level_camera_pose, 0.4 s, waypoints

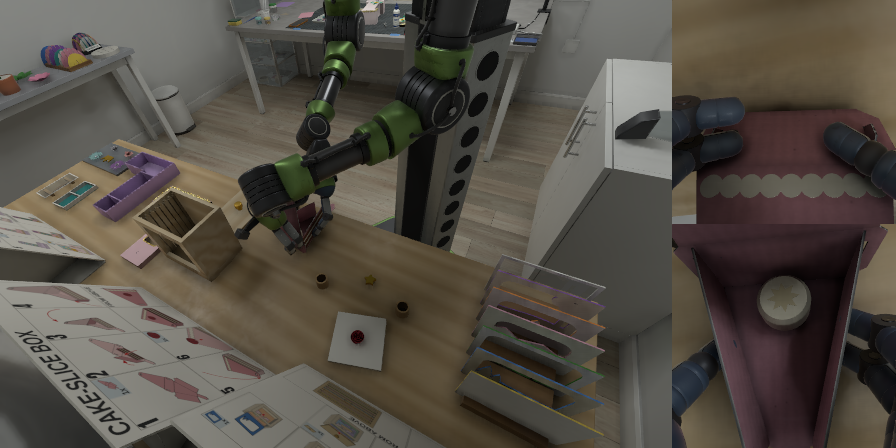R -142 568 523, -43 71 -56, -79 1 61, 65, tips 0 -41 145, 12 44 146, -12 39 146. L -183 559 466, 10 99 8, -67 1 75, 46, tips 0 32 129, 12 -31 130, -12 -32 131. Base. Camera 593, -8 74 67, 99 10 0
R464642381457571444421501561065t500500500i500500500m500500500 L454640367510599508433501575046t500500500i500500500m500500500 B500500500

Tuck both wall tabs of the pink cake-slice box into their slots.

R464642380457571444421500561091t500482503i500515502m500518503 L455640367510599508434501575045m500504499
